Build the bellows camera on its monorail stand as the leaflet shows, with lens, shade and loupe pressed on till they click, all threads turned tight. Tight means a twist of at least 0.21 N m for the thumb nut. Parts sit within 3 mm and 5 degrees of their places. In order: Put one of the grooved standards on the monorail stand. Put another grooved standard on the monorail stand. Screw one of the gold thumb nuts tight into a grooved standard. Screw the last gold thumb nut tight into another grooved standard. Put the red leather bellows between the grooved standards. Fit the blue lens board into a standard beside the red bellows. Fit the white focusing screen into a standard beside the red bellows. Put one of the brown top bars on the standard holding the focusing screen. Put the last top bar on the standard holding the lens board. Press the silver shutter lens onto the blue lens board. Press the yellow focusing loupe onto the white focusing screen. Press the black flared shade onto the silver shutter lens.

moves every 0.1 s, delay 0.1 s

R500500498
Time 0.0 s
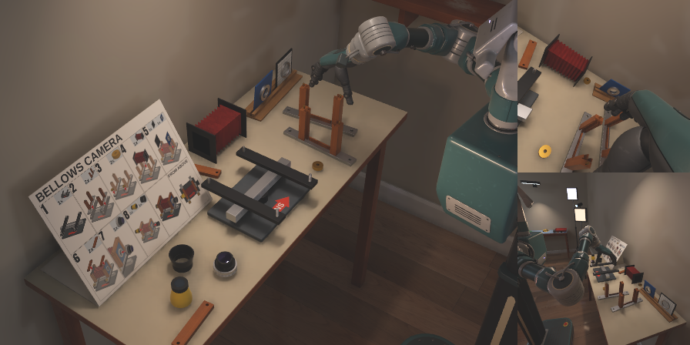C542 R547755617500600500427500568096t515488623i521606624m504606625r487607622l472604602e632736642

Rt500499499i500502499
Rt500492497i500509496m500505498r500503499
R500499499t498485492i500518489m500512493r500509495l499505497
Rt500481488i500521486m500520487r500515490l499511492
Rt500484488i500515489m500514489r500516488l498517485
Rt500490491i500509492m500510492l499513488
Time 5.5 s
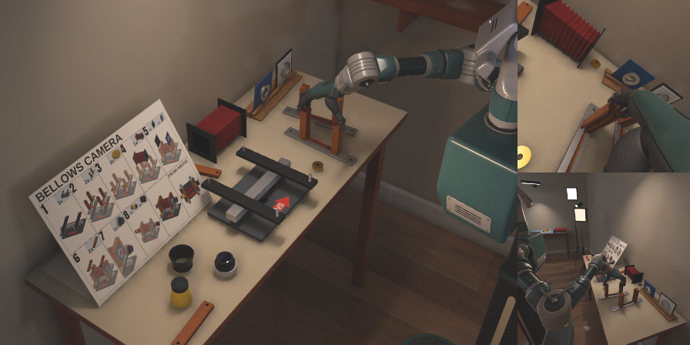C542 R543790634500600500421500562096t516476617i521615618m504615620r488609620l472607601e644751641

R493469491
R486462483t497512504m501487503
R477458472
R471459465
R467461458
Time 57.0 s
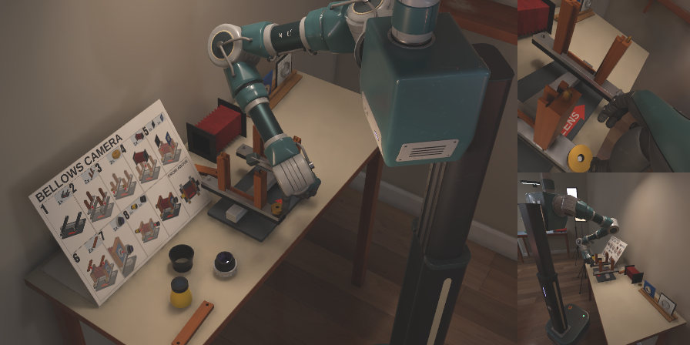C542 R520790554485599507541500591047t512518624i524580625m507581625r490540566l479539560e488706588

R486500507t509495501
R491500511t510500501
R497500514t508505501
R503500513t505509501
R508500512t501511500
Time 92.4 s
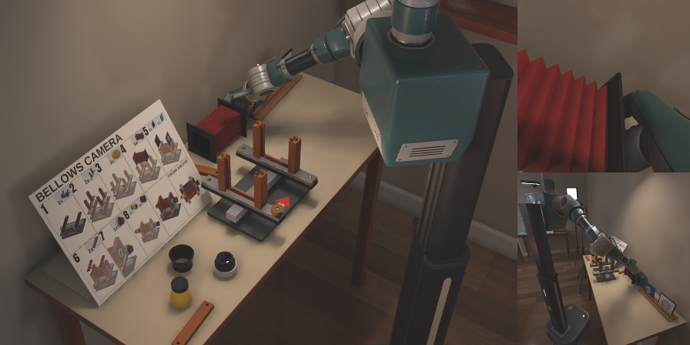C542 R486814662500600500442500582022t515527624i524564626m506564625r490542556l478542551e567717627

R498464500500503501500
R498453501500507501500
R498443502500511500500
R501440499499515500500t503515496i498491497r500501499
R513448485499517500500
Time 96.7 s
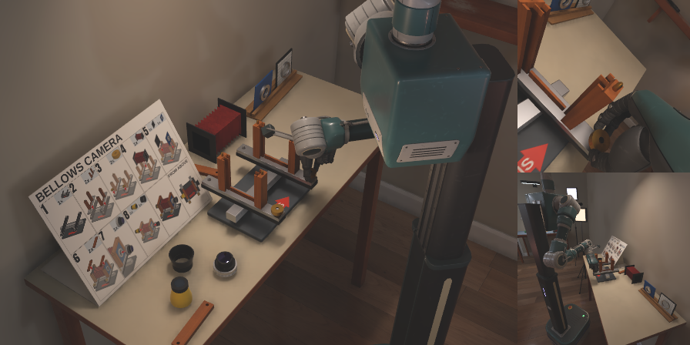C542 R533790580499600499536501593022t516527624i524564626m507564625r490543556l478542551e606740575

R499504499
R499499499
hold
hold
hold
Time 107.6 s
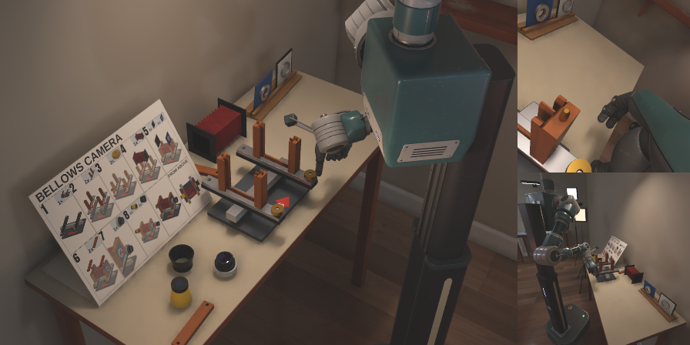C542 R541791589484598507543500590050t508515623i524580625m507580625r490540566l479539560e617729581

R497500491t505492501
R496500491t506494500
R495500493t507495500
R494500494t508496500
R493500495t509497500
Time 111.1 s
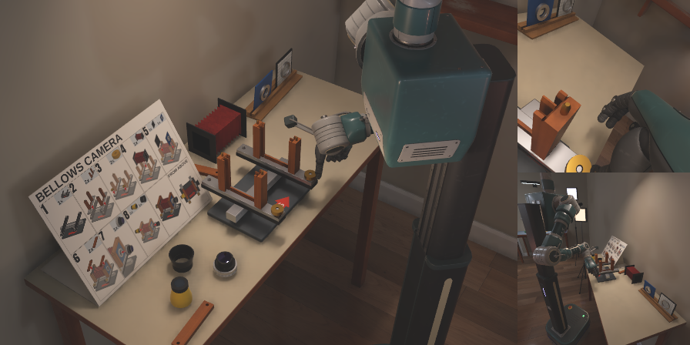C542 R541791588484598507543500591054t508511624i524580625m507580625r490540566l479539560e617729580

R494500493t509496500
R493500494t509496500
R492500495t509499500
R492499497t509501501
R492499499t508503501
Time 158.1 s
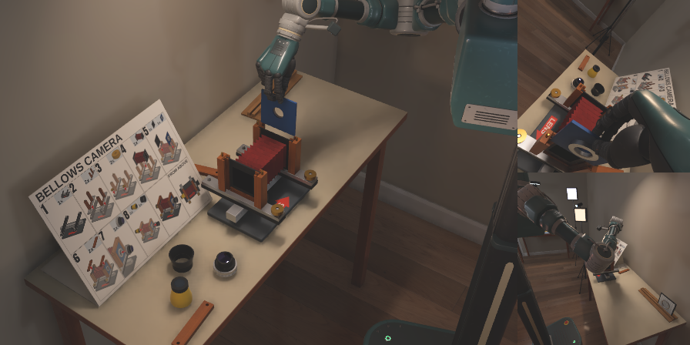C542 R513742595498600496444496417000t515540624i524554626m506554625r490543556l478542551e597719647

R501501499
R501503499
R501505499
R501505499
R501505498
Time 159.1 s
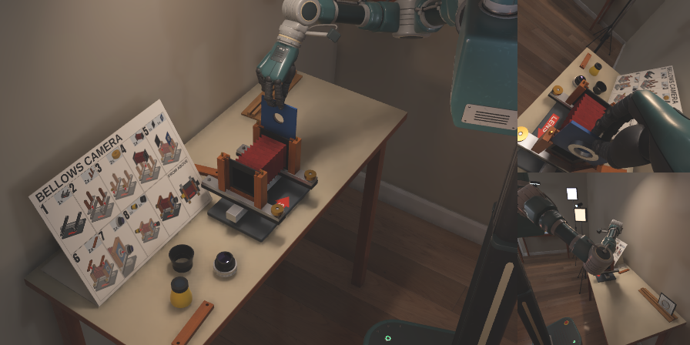C542 R513747595498600496444496417000t515540624i524554626m506554625r490543556l478542551e599721647

hold
R501507498
R501516498
R501523499
R501525499i497491496m500493497
R501526499
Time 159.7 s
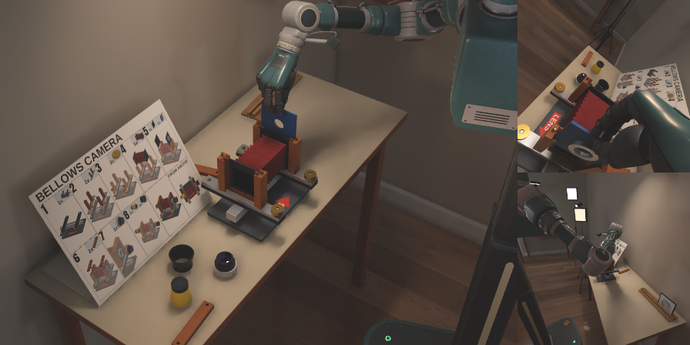C542 R513752595498600496444496417000t515540624i524554626m506554625r490543556l478542551e600723646

R501526499
R501524499
R501520498
R501512498
hold
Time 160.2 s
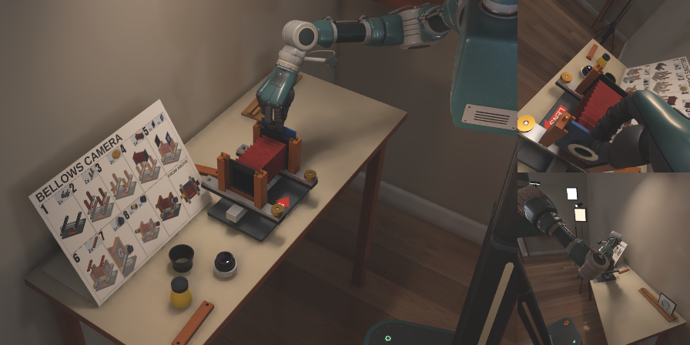C542 R513765595498600496444496417000t515540624i523554625m507554625r490543556l478542551e603726643

hold
hold
hold
R500499498497500502500t502511497i499493498m499495498
R499499497495500503500t501504499i500498499m500498499
R499499496494500504500t500499500i500501500m500501500
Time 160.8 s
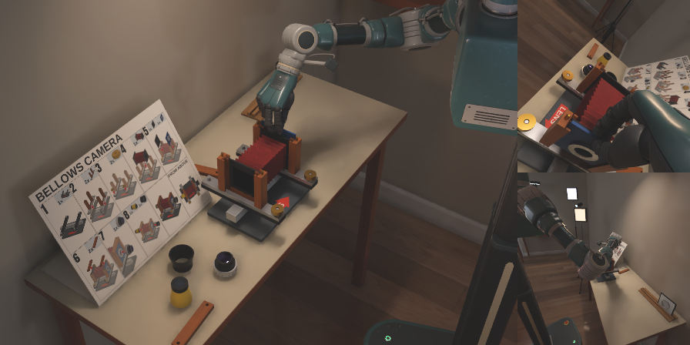C542 R513766594497600495444494417000t515539625i524554626m507554625r490543556l478542551e603727643

R499498495494500504500m500502500
R499499494494500504500t500500499i500503500m500503500
R499501495494500504500t500501499i500503500m500503500
R499504495496499503500t500499499i500506500m500506500r500499501l500499501
R499506496t501495498i500509500m500509500r500499502
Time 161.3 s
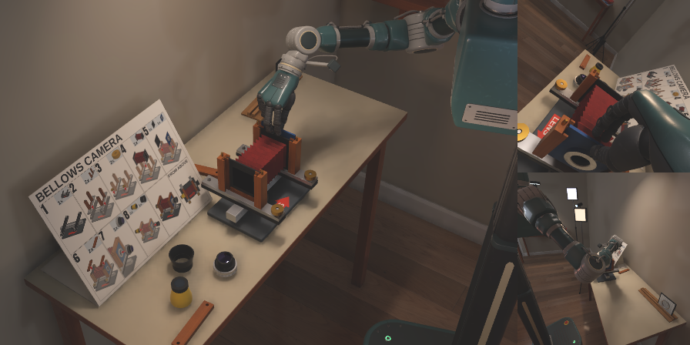C542 R513766593490598485445482418010t514532626i524556625m507557625r490543556l478542551e606729642

R499508497i500508500r500498506l500499504
R501508499t501498498r500499504l501499503
R503504502l501499506
R505501504r500498503
Rt500501501r500498503l501500504
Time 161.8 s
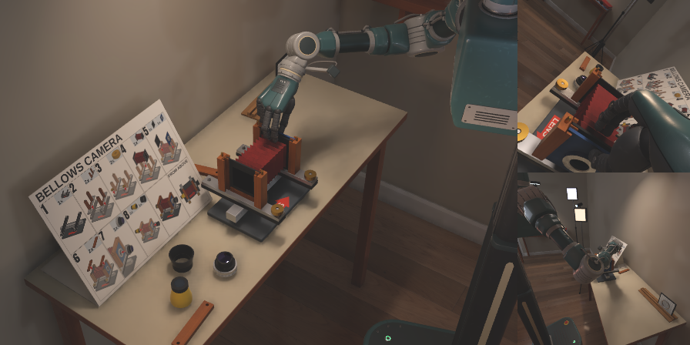C542 R512769593489598483446480418024t515526623i524566625m507566625r490541561l478540555e607730641

R502499501r500499503
Rt500501501l500500501
Rr500501502
hold
R501495498
R501486499500501500500
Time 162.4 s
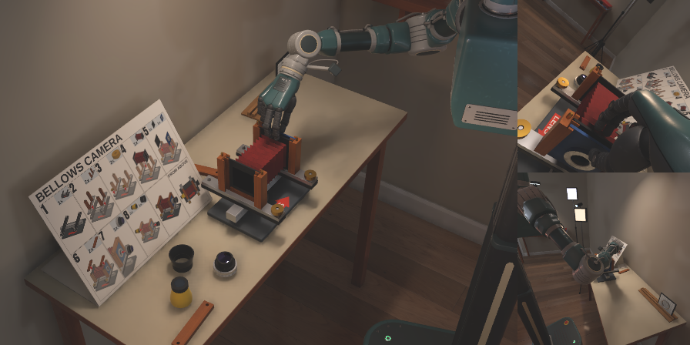C542 R513769594489598483446480418023t515527624i524566625m507566625r490540565l478539559e608730642

R502481508501504501500t500499500i500501500m500502500
R503482523503509502500
R505493539505514503500i500501500
R506506551506519503500
R505514557507522503500
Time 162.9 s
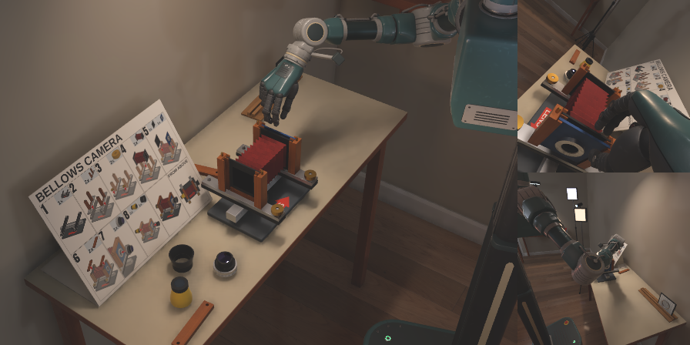C542 R514763603485598488438481424025t515527624i524567625m507568625r490540566l478539559e613725646

R503514560508523502500
R501512561509524502500
R500510561510524501500
R500509560510525501500
R499507561510525501500
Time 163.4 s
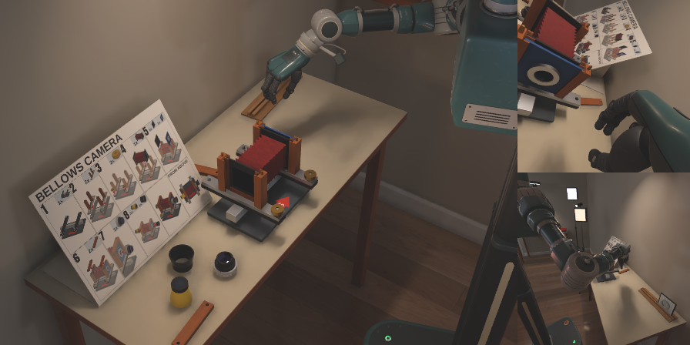C542 R515769634481598508413487452026t515526624i524567625m507568625r490540566l478539559e625720651

R499508561510525500500
R499509561510525499500
R500510561510526498500
R502511561510527498500
R504512561510527498500
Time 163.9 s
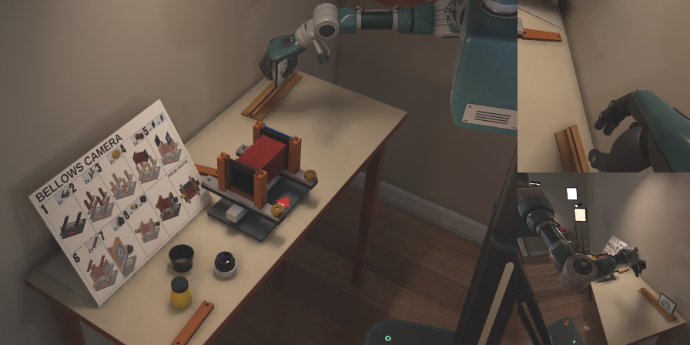C542 R514774666491595530401493492026t515526624i524567625m507568625r490540566l478539559e625723649

R505514560510527497500
R506514558510526496500
R507515555509525495500
R507513546508522495500
R505510533506516496500
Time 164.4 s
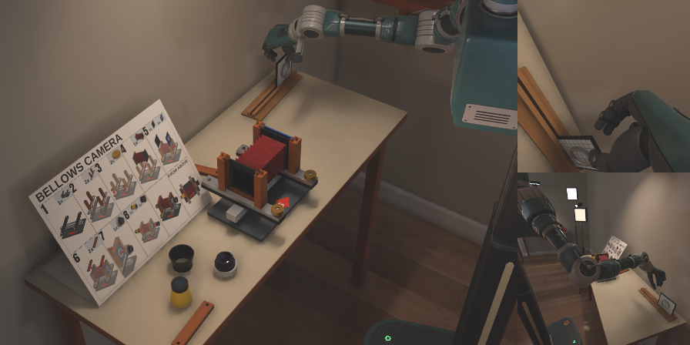C542 R518781697513589543407496536026t515526624i524567625m507568625r490540566l478539559e613729643

R503505518504510498500
R502502506
hold
R501499498
hold
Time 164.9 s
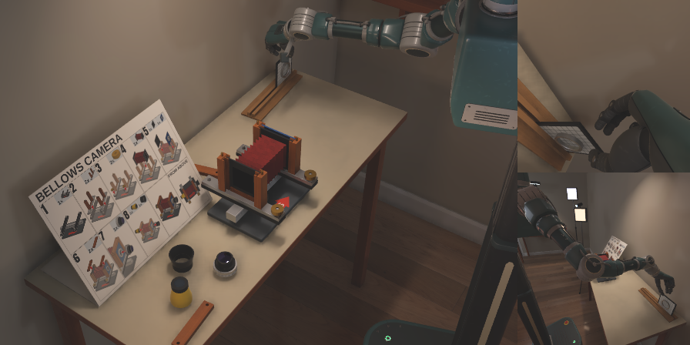C542 R519784707523586545414497550026t515526624i524567625m507568625r490540566l478539559e605730641

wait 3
R501498499
hold
hold
R499502502
R499507506t500502500i500498500m500498500
R500513509t500505499m500498499
R503516510t500501500m500498500
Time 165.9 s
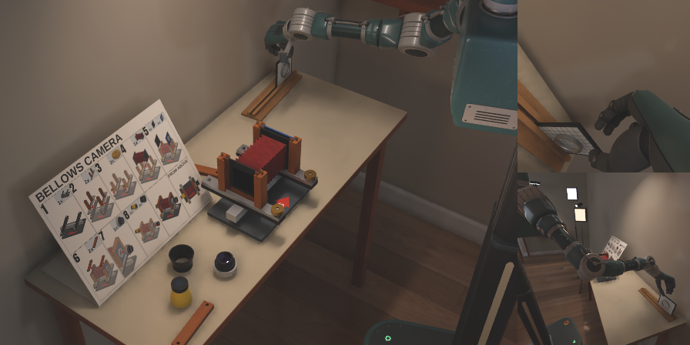C542 R519785709524586545414497550025t515527624i524567625m507567625r490540566l478539559e604729641

R504515508
R504511505
R503506502
hold
hold
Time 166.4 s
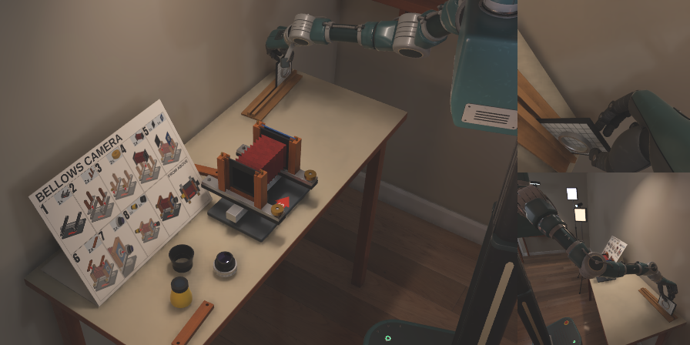C542 R520792713524586545414497550022t515528624i524565625m507565625r490540566l478539559e600729640

hold
Rt500504500i500495500m500495500
hold
Rt500504500i500495500m500495500
Rt500504500i500495500m500495500
Rt500504500i500495500m500495500
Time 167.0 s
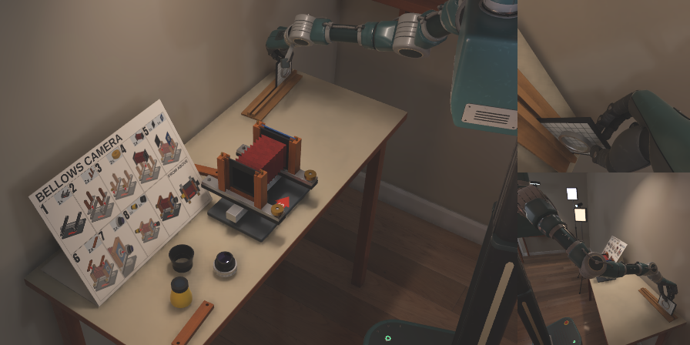C542 R520792713523586545414497550012t515532624i524560625m507560625r490540566l478539559e600729640

Rt500504500i500495500m500495500
Rt500504500i500494500m500495500
Rt500505500i500495500m500495500
Rt500501500i500498500m500499500
Rt500506497i499497498m499498498r500500499
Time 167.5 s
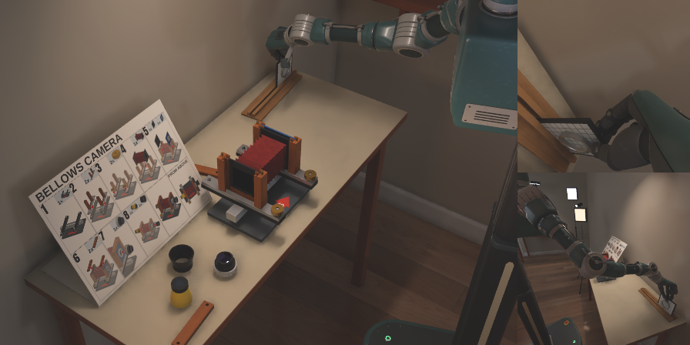C542 R520792713523586545414497550002t515536625i524553626m507553626r490540566l478539559e600729640

Rt501512495i498495497m499496496r500500497l501500497
Rt501515494i498494497m499494496
Rt501514495r500500497
Rt501513496m500494498r500500497l501500498
Rl501500498
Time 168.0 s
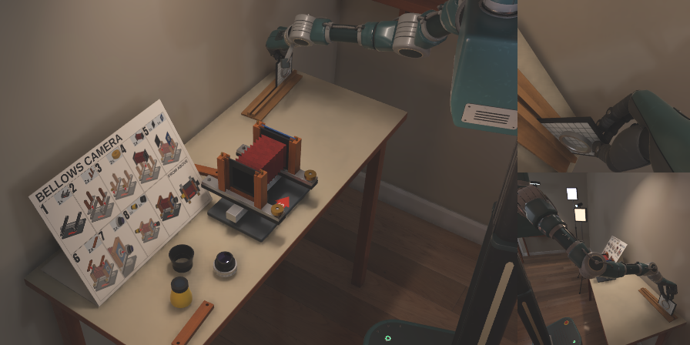C542 R520792713523586545414497550000t515538624i523553625m506553624r490540562l479539556e600729640

Rr500500497l500500498
Rm499494497l500500498
Rr500501497l500500498
Re499493507
Ri499493497l500501498e500486513
Re500483515
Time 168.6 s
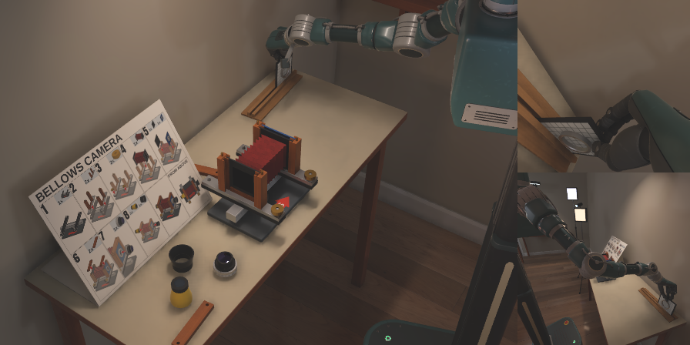C542 R520792713523586545414497550000t515538624i523553625m506553625r490540558l479540553e601729641

Rr499501499e499483514
R501498499e498483513
Rr500501499l500501499e496483512
Re495483511
Re495483510
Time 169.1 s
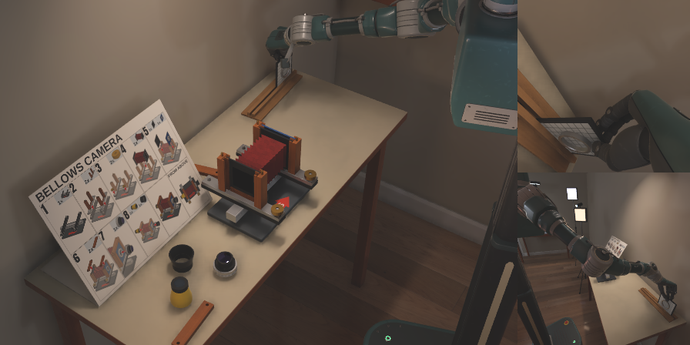C542 R520792713523586545414497550000t515538624i524553625m506553625r490542557l478541551e601720648

Rr499501499e494484509
Re493484507
Re492485506
Re492485506
Re491486505
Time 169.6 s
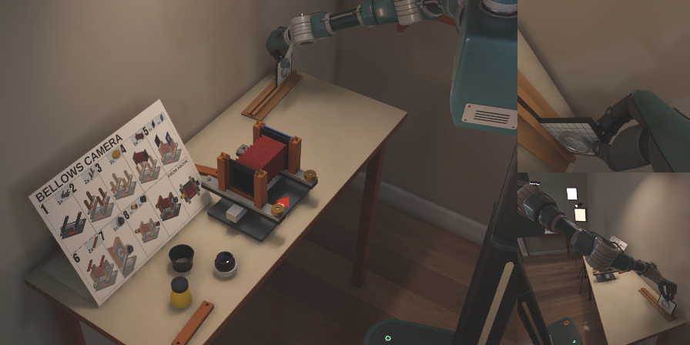C542 R520792713523586545413497550000t515538624i524553625m506553625r490542556l478541551e600712653

Re491486504
Re490486503
Re489487503
R501498498e489487502
Re488488501
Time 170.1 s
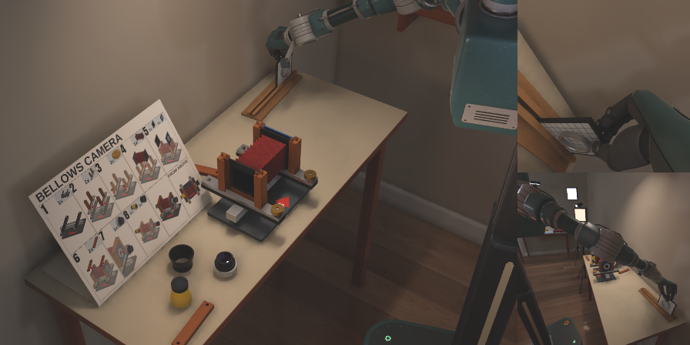C542 R520792713523586545413497550000t515538624i524553625m506553625r489543556l478541551e596704655

Re488488500
R501499498e487489499
Re487490499
hold
hold
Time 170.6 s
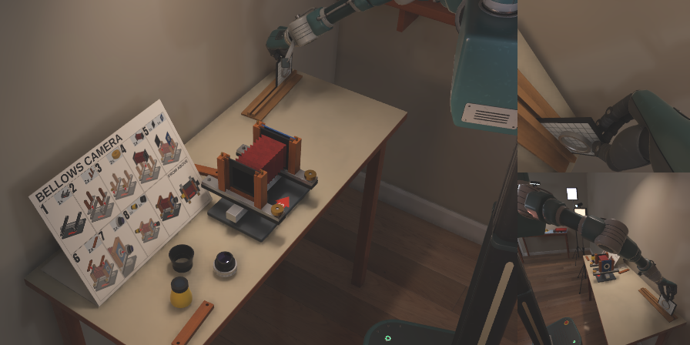C542 R520792713523586545413497550000t515538624i524553625m506553625r489543556l478541551e591698656

hold
R502490498
R502480498500501500500
R501467496
R501459493
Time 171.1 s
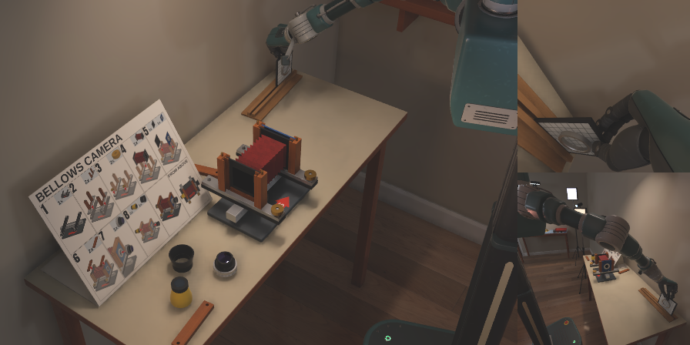C542 R520789713524586545414497550000t515538624i524553625m506553625r489543556l478541551e592695657

R500450490e516473512
R499445487e518470510
R498441485499500500500
R497439485
R497439485
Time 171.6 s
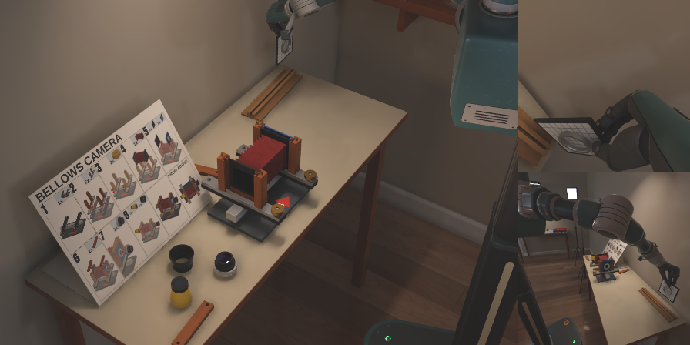C542 R519764709523586545414497550000t515538624i524553625m506553625r489543556l478541551e602681663

R497439485
R498439484
R497438484e508483502
R497439483
R497439482
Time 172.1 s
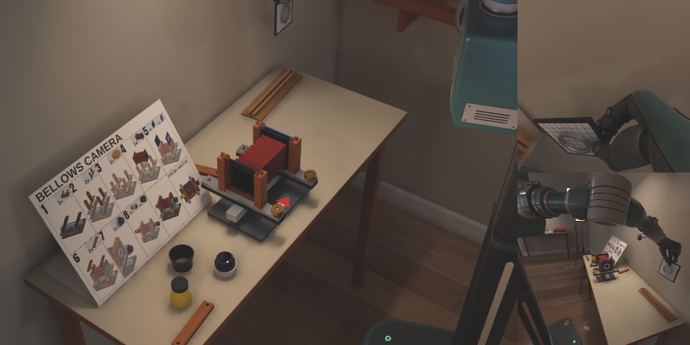C542 R518734702523586545414497550000t515538624i524553625m506553625r489543556l478541551e610673665

R497443476
R496449468
R495471456e491490498
R494495449e486492497
R495519451e484499497
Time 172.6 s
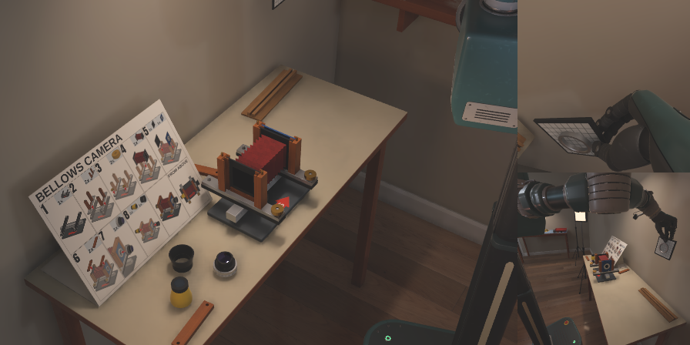C542 R516709688523586545414497550000t515538624i524553625m506553625r489543556l478541551e609666665

R497530459e486507498
R499531471e490509499
R500522481e493507499
R500510490e495503499
Re500500500
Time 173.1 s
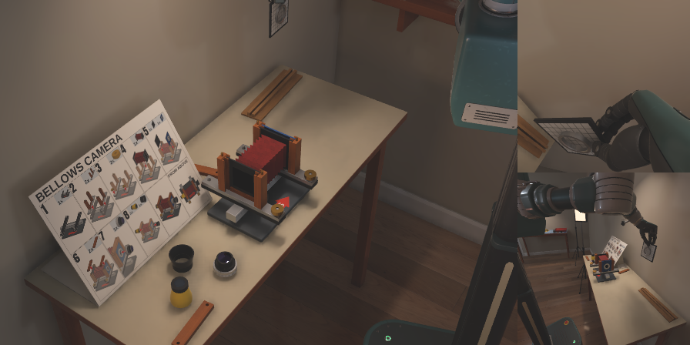C542 R514720671524586545414497550000t515538624i524553625m506553625r489543556l478541551e603668664

hold
hold
hold
B503502504
Rt502513495i497493497r500501500 B509506516
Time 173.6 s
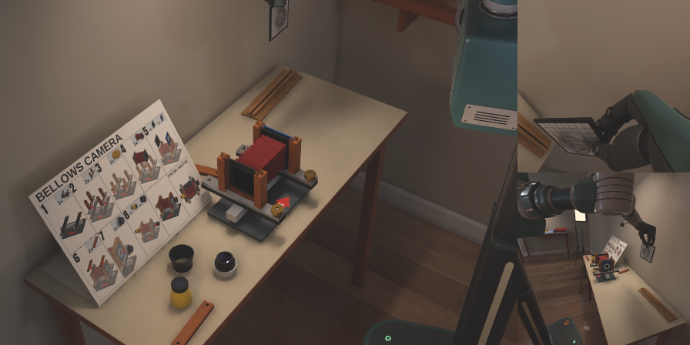C542 R514721670524586545414497550000t515538624i524553625m506553625r489543556l478541551e602668664

B518513534
B527520553
B534525565
B538528571
B537528571
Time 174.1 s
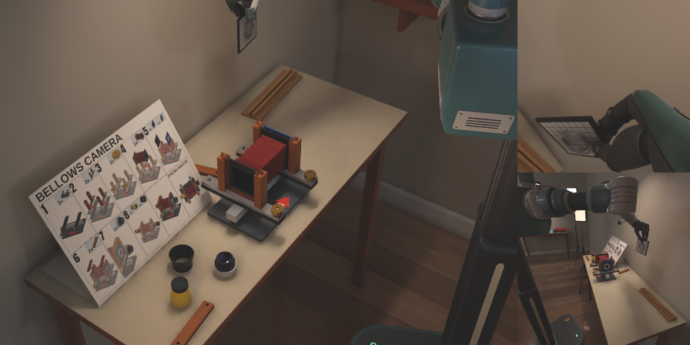C542 R487721650517586547408497539000t515538624i523553625m506553625r490543556l478541551e575668655

R503499500 B534525565
B527520554
B520514538
B510507520
hold
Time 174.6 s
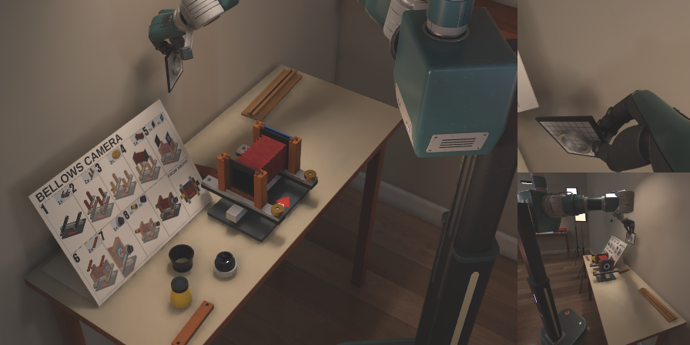C542 R448721610508586550402498519000t515538624i523553625m506553625r490543556l478541551e534668635

hold
hold
hold
hold
hold
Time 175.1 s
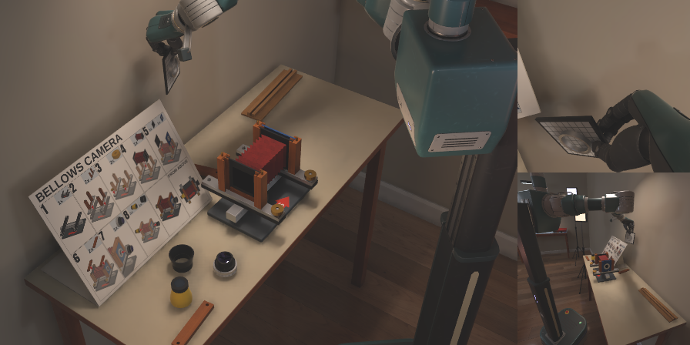C542 R448721610507586550402497518000t515538624i523553625m506553625r490543556l478541551e532668634

hold
hold
hold
R501499498e499495499
Re497488497
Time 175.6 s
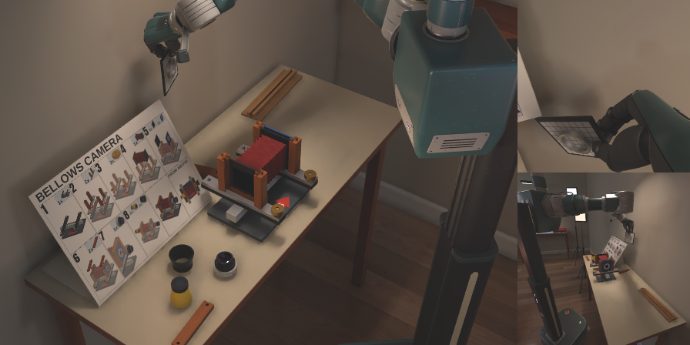C542 R447721609507586550402497518000t515538624i523553625m506553625r490543556l478541551e532668633

Re498482497
Re499481497
Rt501513496i499493498e499479496
Re497479494
Re497477493
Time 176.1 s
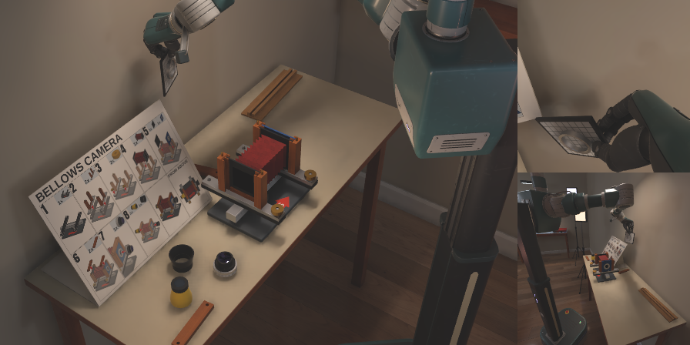C542 R447722609507586550402497518000t515538624i523553625m506553625r490543556l478541551e531660632

R501499498e497476492
Re497475490
Re496474488
Re497479490
hold
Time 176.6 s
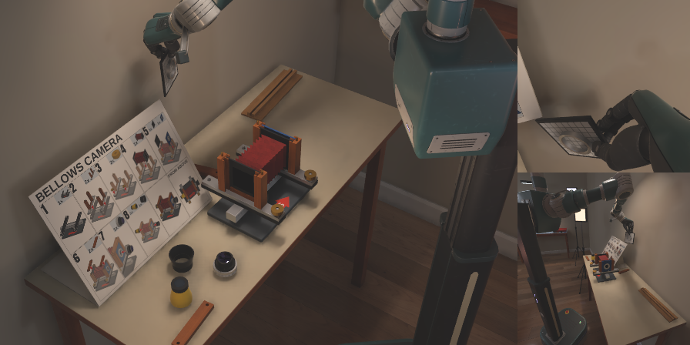C542 R447722609507586550402497518000t515538624i523553626m506553625r490543556l478541551e529647627

hold
hold
R505498495500508500500e495505498
R510497490500517500500e488511495
R516497483500527500500e480516490
